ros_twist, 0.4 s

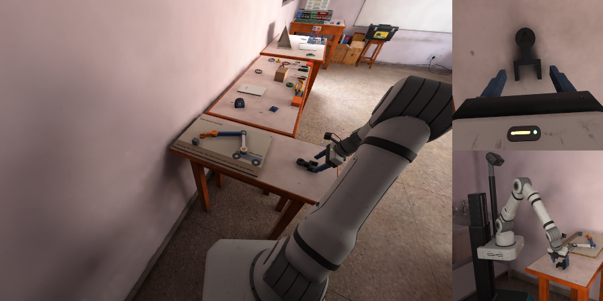R 508 -274 40, 17 36 -92, 92 -40 1, 81. Base. Camera 4 152 657, 69 2 -73, 2 -100 0

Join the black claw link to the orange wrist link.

twist: {linear: {x: 0.008, y: 0.022, z: -0.049}, angular: {x: 0.00, y: 0.01, z: -0.02}}
gripper: {position: 0.065}
cmd_vel: {linear: {x: 0.000, y: 0.000}, angular: {z: 0.000}}
